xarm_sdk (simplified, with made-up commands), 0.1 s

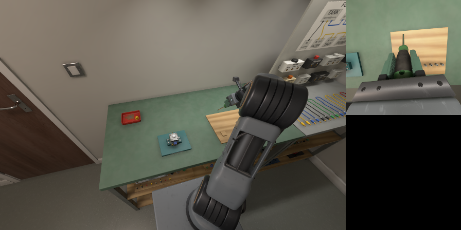R 481 -321 207, 50 0 -86, 8 -100 5, 31. Base. Head -15 47. Camera 17 145 715, 66 -18 -73, -26 -97 0
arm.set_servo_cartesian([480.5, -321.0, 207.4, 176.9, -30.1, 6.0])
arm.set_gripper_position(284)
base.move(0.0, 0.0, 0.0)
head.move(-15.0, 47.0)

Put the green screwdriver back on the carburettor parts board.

arm.set_servo_cartesian([483.8, -363.6, 185.7, 179.5, -34.0, -0.1])
arm.set_gripper_position(216)
